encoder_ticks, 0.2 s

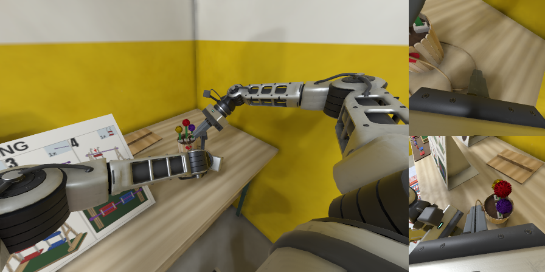R joints 103 66 -114 88 -34 57 -78, 493 -255 911, 17 75 -64, 98 -22 0, 1. L joints 82 -20 -111 68 -135 37 65, 435 -292 801, 44 -60 -67, -80 -60 1, 0. Torso joints 329. Base. Camera 113 -47 1218, 68 -44 -59, -54 -84 0
3218,2800,747,3046,1657,2699,1160,1,2982,1822,786,2821,507,2475,2785,0,329,0,0,2048

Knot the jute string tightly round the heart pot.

3219,2802,748,3045,1658,2702,1162,0,2975,1810,790,2816,489,2500,2812,0,329,0,0,2048
